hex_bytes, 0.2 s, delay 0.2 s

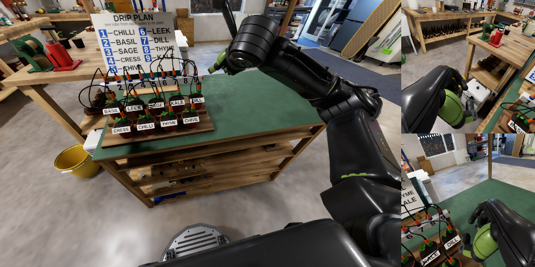R 50 188 468, -53 69 50, 64 -6 77, 11, tips 17 28 107, 17 66 108, 7 44 74, -10 40 66, -22 39 59. L -549 167 298, 20 71 67, 96 0 -29, 11, tips 17 -28 106, 18 -65 107, 7 -44 74, -10 -40 66, -21 -39 59. Base. Camera 494, 0 74 67, 100 0 0

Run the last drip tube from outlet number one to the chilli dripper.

7AF9A17267F77C185AE13800800800800800800800800800800800800800800800804805800800800800E21800800800800800800800800800800800800800800800800800800
